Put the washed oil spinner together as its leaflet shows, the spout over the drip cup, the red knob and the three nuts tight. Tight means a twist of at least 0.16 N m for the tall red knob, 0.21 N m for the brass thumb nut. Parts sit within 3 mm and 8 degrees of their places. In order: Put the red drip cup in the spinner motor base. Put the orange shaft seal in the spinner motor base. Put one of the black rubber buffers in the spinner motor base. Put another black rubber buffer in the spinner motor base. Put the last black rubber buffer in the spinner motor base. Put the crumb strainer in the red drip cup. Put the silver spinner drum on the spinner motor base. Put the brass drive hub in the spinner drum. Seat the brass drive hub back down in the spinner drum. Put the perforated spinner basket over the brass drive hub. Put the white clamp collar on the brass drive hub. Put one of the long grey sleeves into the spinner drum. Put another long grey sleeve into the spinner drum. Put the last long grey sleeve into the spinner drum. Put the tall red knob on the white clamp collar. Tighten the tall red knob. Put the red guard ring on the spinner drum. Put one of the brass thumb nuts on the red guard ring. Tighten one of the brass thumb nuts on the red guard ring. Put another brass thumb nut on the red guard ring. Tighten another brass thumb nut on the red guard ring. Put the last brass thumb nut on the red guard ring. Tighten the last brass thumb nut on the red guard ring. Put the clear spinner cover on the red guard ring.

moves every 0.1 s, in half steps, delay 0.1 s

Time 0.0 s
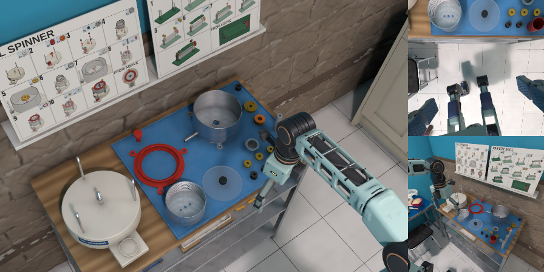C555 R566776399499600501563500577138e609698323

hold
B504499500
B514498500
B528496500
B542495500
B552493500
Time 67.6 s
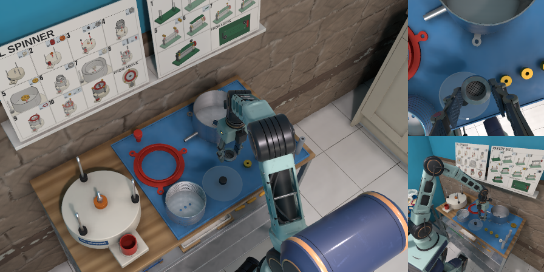C555 R543833464500600501586500551052e551710394

R422494422498482500500
R422494422498482502500
R422494422498484502500
R424494422498484500500
R420496420498482500500
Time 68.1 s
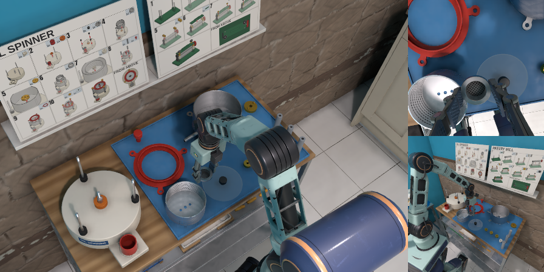C555 R521832443499600501577500564052e550706381

R420496420500482500500
R424494422500482500500
R422494422498484502500
R422494422498484502500
R424494422498482500500e477504473
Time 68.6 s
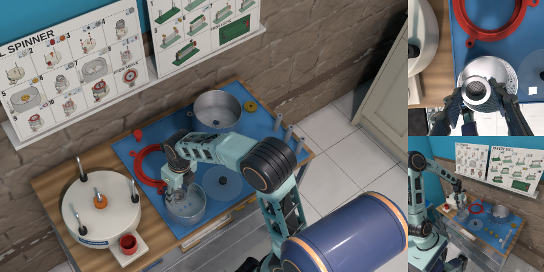C555 R499830422499600501566500575052e547704373

R422494422500482500500
R422496424500484502500
R420496422498484502500
R424496422498484500500
R432496430500484500500
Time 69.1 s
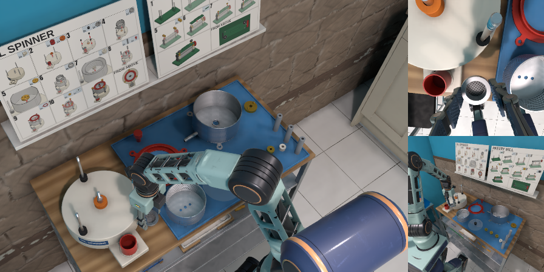C555 R478829401499600500553500585052e539706367

R441496441500486502500
R461496461498492502500
R479498477498496502500
hold
R498500498
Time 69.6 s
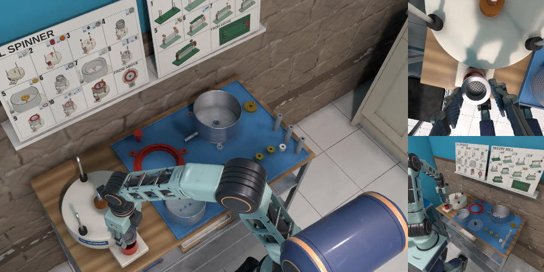C555 R464828388499600500544500590052e533709363

hold
R500500502
hold
hold
R500516500
R502530500
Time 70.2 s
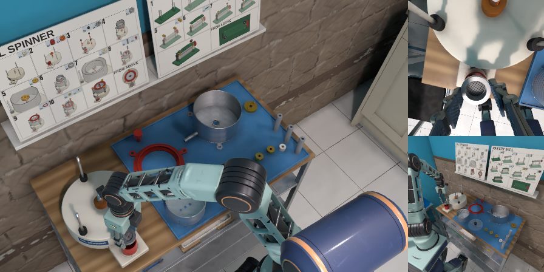C555 R464828388499600500544501590052e533709364

R502530500
R500522500
R498514500
R500514500
R500514500
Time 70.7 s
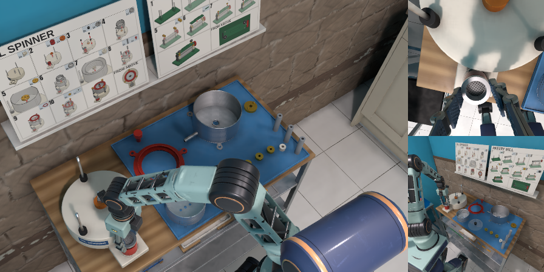C555 R464835388499600500544501590052e530711364

R500514500
R500508500
hold
hold
R502506500502500498511
hold
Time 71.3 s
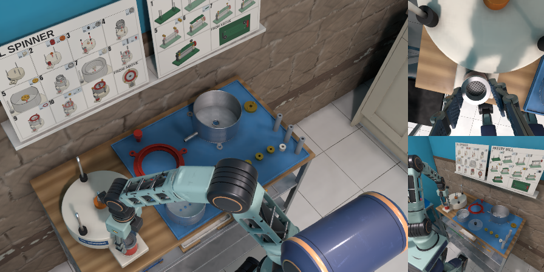C555 R464837388498600499544501590052e529712365

hold
hold
R500492500
R500474500
R500464500500502500500
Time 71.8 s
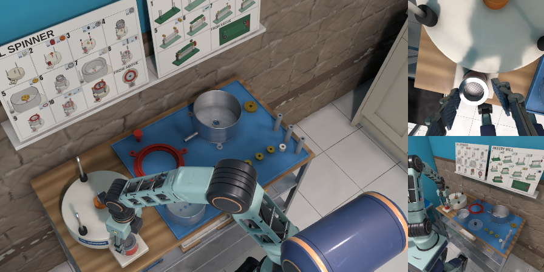C555 R464836388499600500544500590063e529712365

R502466502500504500500
R510472518500506500500
R519474542500508500500
R532478567500508500500
R540486585500508500500
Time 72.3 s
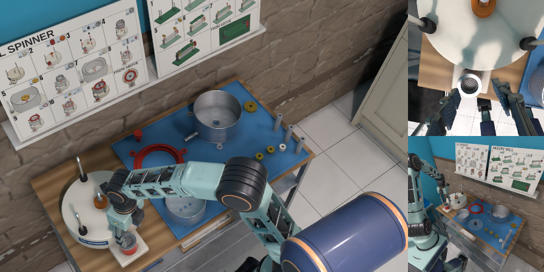C555 R466828392499600500548500588063e534709365

R546494595500508498500
R548498599500508498500
R548498599500508500500
R548498597500508500500
R548498597500508500500
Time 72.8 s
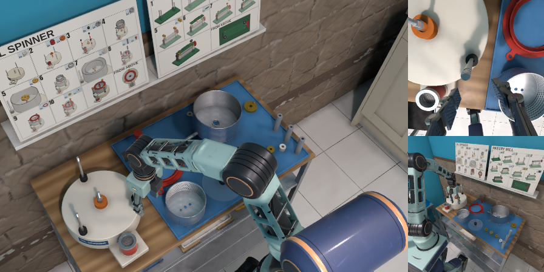C555 R479826417499600500554501584063e538708373

R546498597500508500500
R548496599502508500460e495512534
R548498597502508500460
R546498599502506500460
R548498599500508500464
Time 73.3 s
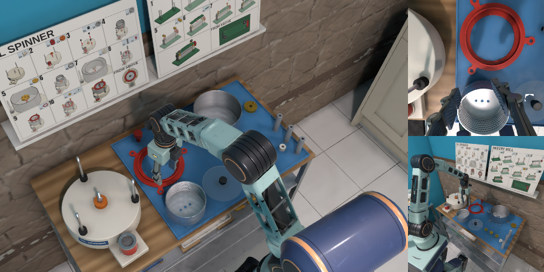C555 R492825443499600500560501580056e539711383

R548498599500508500500
R546498595502508500500
R546498597502508500500
R546498597502508500500
R548500599502506500500
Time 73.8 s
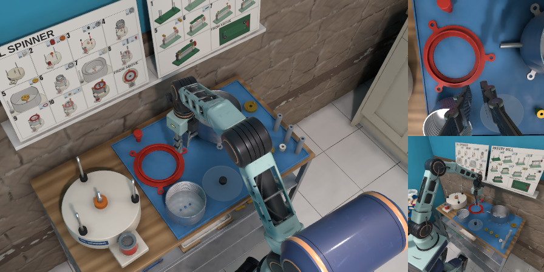C555 R505824470499600500566501575020e539717397

R548500599502506500500
R544498591500508500500
R538498581502508500500
R529500561502504500500
R517498536502502500500
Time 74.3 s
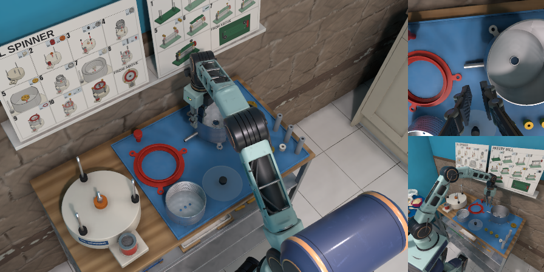C555 R518824495499600500571501571020e541729414

R508498518
R504500504
R500500500
hold
hold
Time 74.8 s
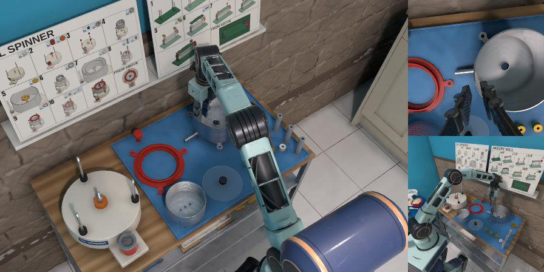C555 R521823500499600501571500570020e542732417

R500518500
R500538500
R500552500
R500550500
R500540500
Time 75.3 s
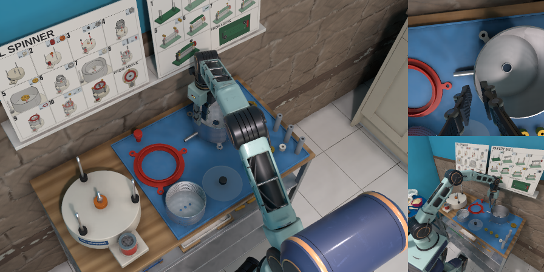C555 R521830500499600501571500570020e542733418

R498528500500500500480
R500514498
hold
hold
R500496500
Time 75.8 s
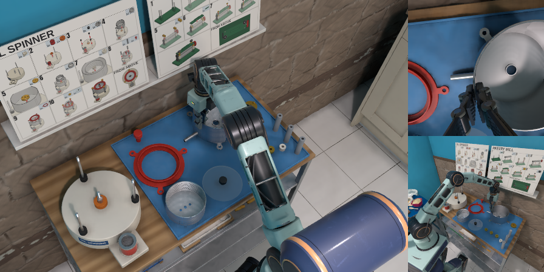C555 R521837500499600501571500570002e541736420

R500478500500500500500
R502458498500496500500
R504454494502492500500
R506454492502488498500
R500448480502482498500
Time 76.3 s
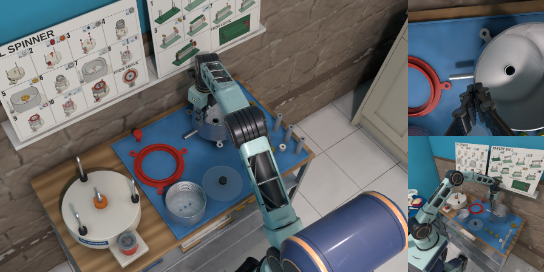C555 R521831499498600500569501573001e543733418

R493438468502474498500
R477432445502468498500
R460432427502464498500
R448438417502464498500e494450432
R444446415500466498500
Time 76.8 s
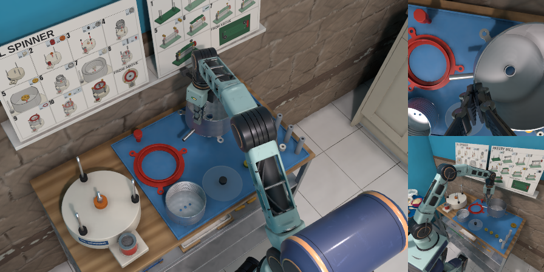C555 R517816488498600500548500587001e545721407

R442450417500470498500
R440450415502470500500
R442450417502468500500
R442452417500468500500
R442452419500470498500
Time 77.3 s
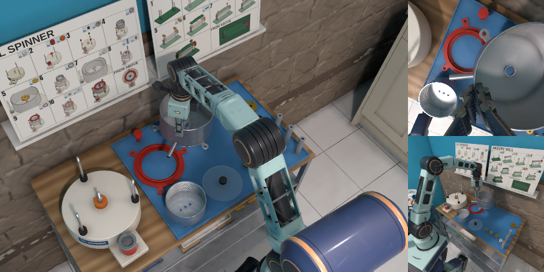C555 R500802465499600500520500598001e545711391

R440450415502470500500
R442450417502470500500
R444450417502470502500
R440450417502468502500
R440450415502468500500
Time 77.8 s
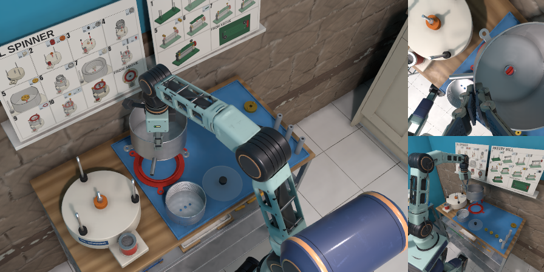C555 R484790442499600500491500600001e546707381

R442452417502468500500
R442452419502470502500
R442450415502470502500
R440454415502466502500
R442476419500458502500
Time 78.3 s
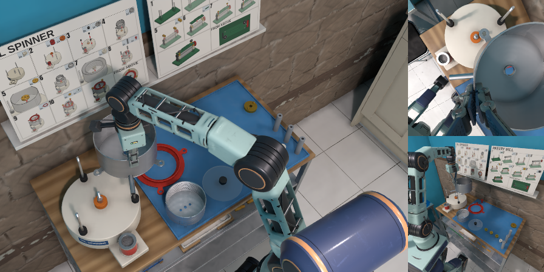C555 R468777419500600500462500593001e543706375

R446496425500452502500
R465520447502458502500
R485532476502470502500
R498522496502484502500
R500506502
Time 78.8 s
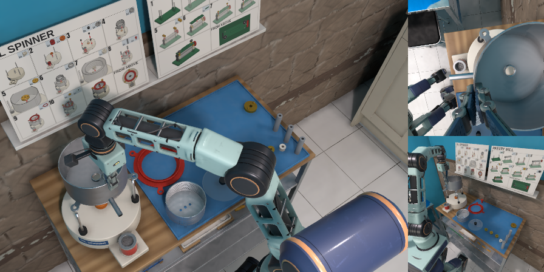C555 R456778403500600499430500572001e538708373

R500496500502500502500
hold
R500498502504500504500
R502510502506498506500
R506520502508496508500
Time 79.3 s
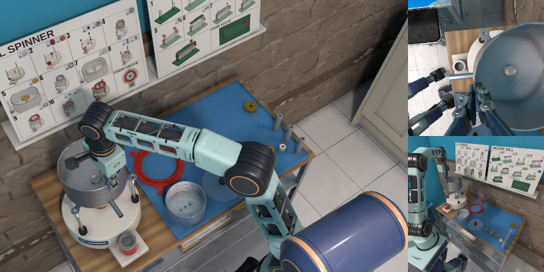C555 R456780403499600500429500570001e539708373

R504520502506496506500
R502514502504498504500
R500514500
R500520500
R500534500
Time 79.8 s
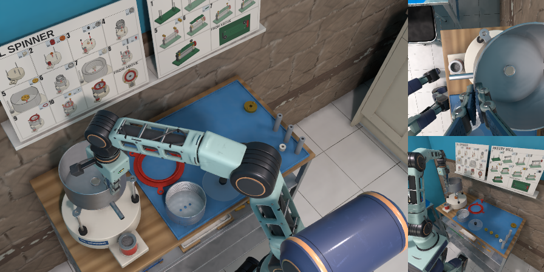C555 R457785404496600503427496568001e541706371

R500546500
R502552500
R506566508
R504564508
R504552506
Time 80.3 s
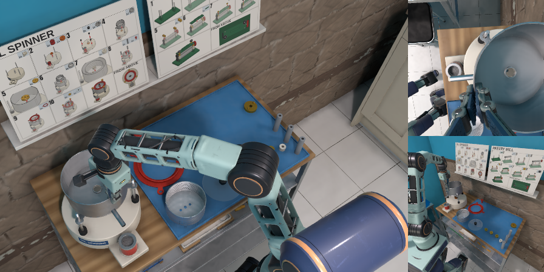C555 R456798403495600502427495569002e539707372

R504550504
R504548504
R504536504
R504522504
hold
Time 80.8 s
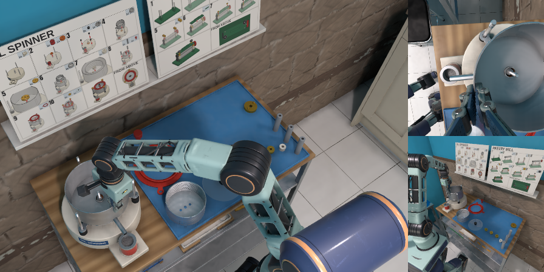C555 R456812403495600502427495569002e536709374

R500502502
hold
hold
hold
R500502500502500498510
R500502500502500498507
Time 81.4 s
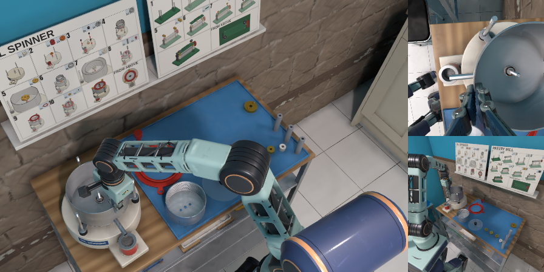C555 R456813404495600502427495569001e536710375

R500502500
hold
R500486500
R500462500500504500500
R500448500500508502500
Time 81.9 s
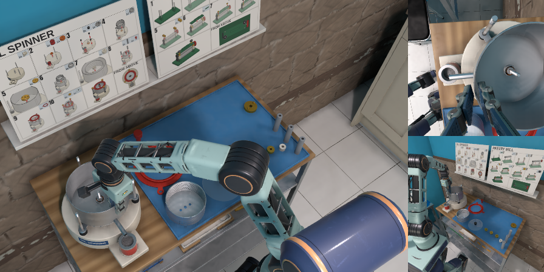C555 R456812404496600503427496569013e536710374

R500452500500514502500
R502456504498524500500
R508458508496536502500
R523466529496550504500
R547480555498562504500
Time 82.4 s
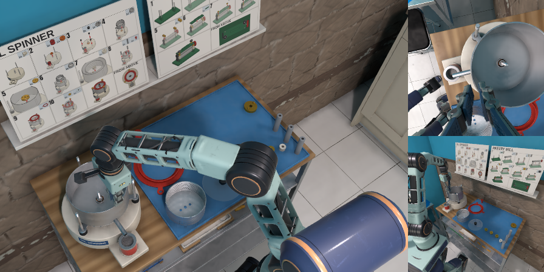C555 R457799404495600502442495581013e540707372

R562500575496564504500
R568516580498554504500
R568526582498548504500
R568528582500544504500
R568530582500544504500
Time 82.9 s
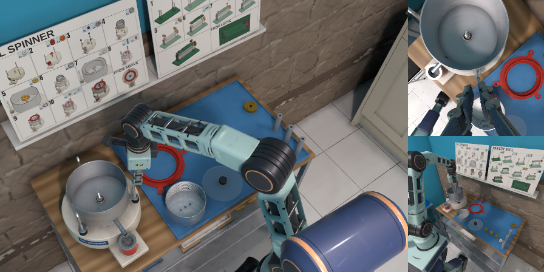C555 R473800423492600503491497600013e548704373

R570530582500544504500
R568528580500544504500
R566528580502544502500e500504514
R568530580502544502500
R568530582502544504500
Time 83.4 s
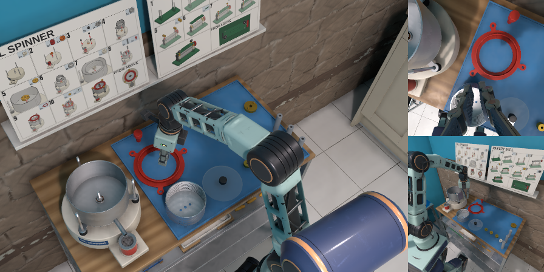C555 R490807443489599506528498596013e551704378

R570528584504546504540
R568528582504544502540
R566528580504544502540
R570530584504544504540
R570530584504544504531
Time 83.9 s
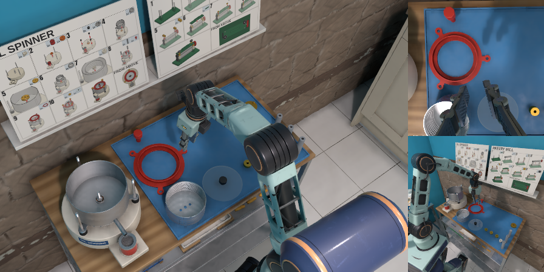C555 R511816466490599512568498573037e550707386

R568528580504544502500
R566528580504544502500
R570530582504544502500
R568530582506544502500
R568530582506546500500
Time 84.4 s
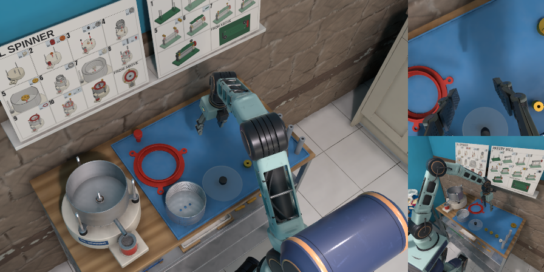C555 R530824489494598518592499539068e548714399

R568528580506544500500
R570528582506544500500
R570528582506544500500
R568530582506544500500
R568530580506544500500
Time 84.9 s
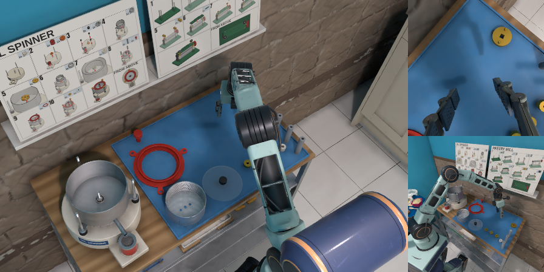C555 R550831510502597523600499498068e547727415

R570530582508544500500
R566528578506542498500
R556524567506536498500
R543518551506528498500
R527510531504518500500
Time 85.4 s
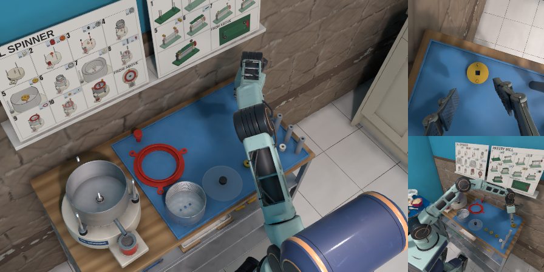C555 R568839531512596524592499460068e550746430

R510504514
R504502506502502500500
R500500502
hold
hold
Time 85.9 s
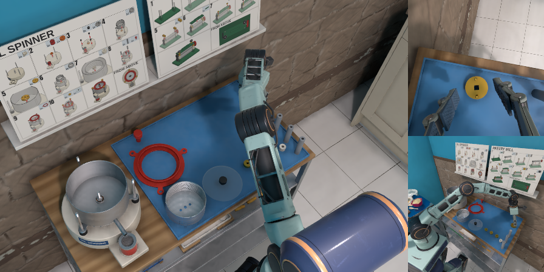C555 R571841535514596524588500452068e552751434

R498510500
R498524500500498500500
R498538500e490518504
R500546500
R498542500
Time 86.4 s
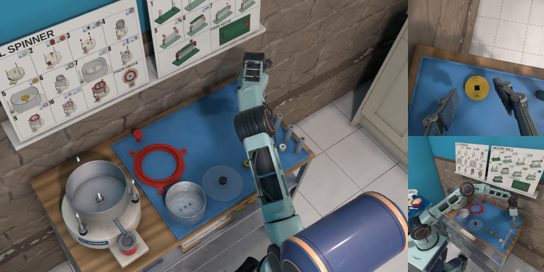C555 R571845535513596525588500453068e551753434

R500534500
R500516498
R500506498
hold
R500500502500500500460
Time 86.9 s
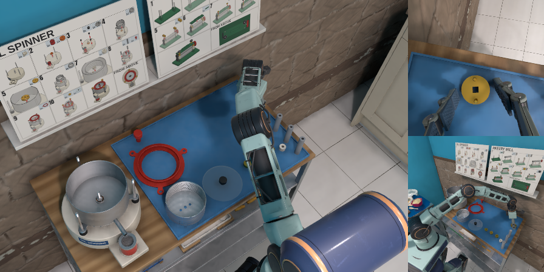C555 R571852535513596524588500453068e550756435

R500500500500500500460
R500500500500500500460
R500500500500500500460
R500498500500500500490
R500498500500500500490
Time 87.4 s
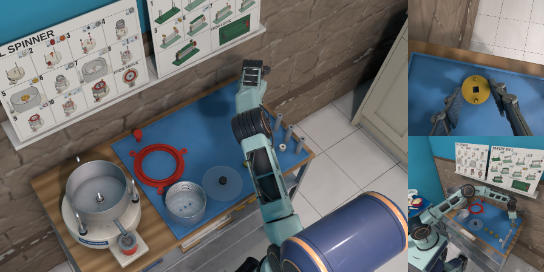C555 R571852535513596524588500453050e550756436

R500496500500500500490
R494482496502498500500
R484464486502496500500
R461456463500490500500
R439456443498484498500
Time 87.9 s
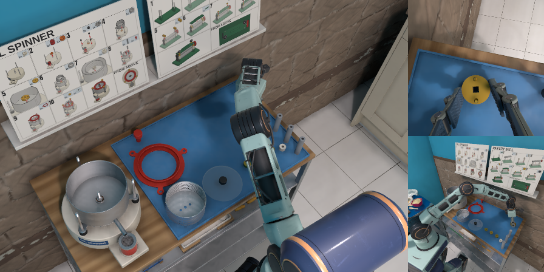C555 R568848533513596526589500455050e549753434

R426458432500480498500
R424460428500480500500
R424462428498480500500
R422462428496480500500
R422462426498480500500
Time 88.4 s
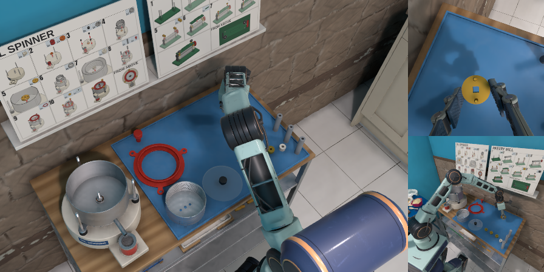C555 R548837515508596528596500472050e540734418

R422462426498480500500
R424464430498480500500
R422464428498478500500
R424462428498480500500
R424462430498480500500
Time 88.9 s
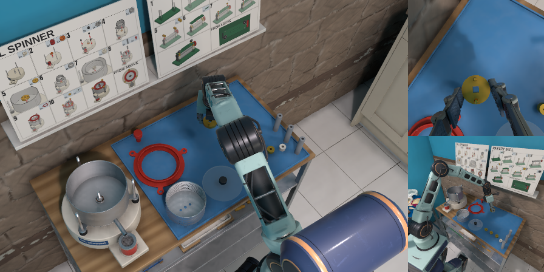C555 R527827495503596529600500492050e536721400

R424464430498480500500
R422464426500478500500e497474442
R424462428500478500500
R422462428498480500500
R424464430498480500500
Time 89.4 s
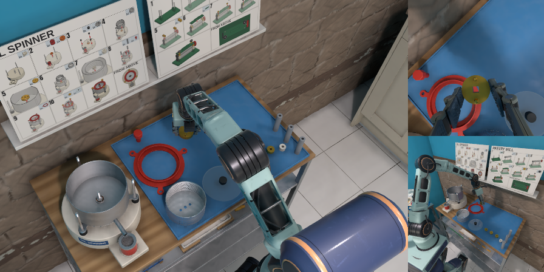C555 R505817476497596529599499511050e535713384

R422464428500480500500
R424462428500480500500
R424462428498480500500
R424462430498478502500
R424464428500478500500
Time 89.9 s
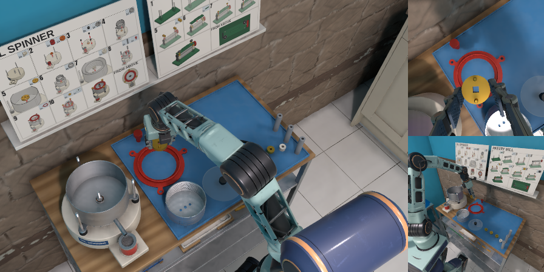C555 R484808457492596527595499530050e537708373

R424464428500480500500
R424464430500480500500
R424464430500480502500
R424464428500478502500
R422464426500478500500
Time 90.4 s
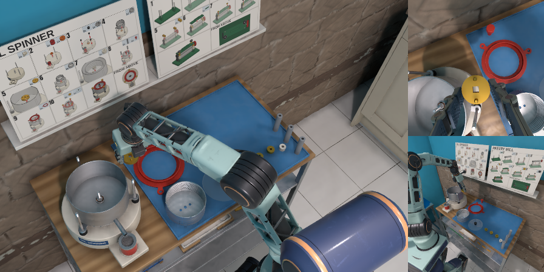C555 R463798438487596525588500548050e537707366

R422470426498478500500
R426496428498472500500
R433524438500468502500e472516487
R455552461500470502500
R477564477500474502500
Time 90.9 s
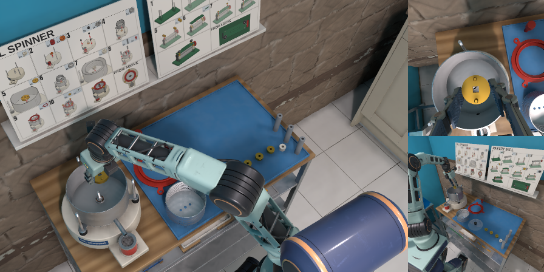C555 R443797420481596521573500568050e531710362

R494550494500484502500
R502526500500492500500
R502510500
hold
hold
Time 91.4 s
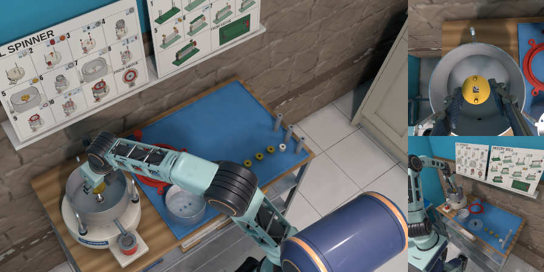C555 R441807418479596519565499576050e528712363

hold
R500498500
R500500500
R500514498
R502530498
R500530500
R500522500
R500514500
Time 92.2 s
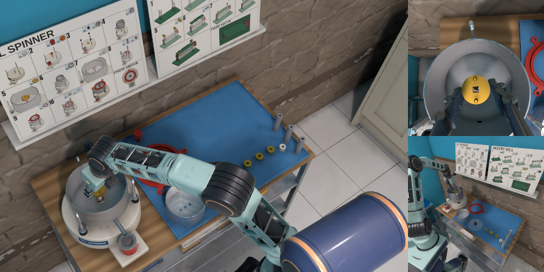C555 R441812418479596519565499576050e527713363

R502514500
R502522500
R500532500
R500534500
R500530500
